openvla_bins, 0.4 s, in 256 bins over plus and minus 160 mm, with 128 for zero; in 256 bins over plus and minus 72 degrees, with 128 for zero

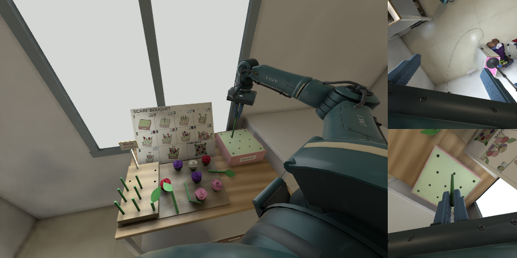R 203 -64 641, 0 80 60, -87 -30 39, 7. L -413 242 72, 1 80 61, -44 55 -71, 110. Base. Head -36 37. Camera 595, 0 -80 -60

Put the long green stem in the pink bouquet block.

169 128 149 128 131 130 1 128 128 128 128 128 128 255 128 128 128 128 128
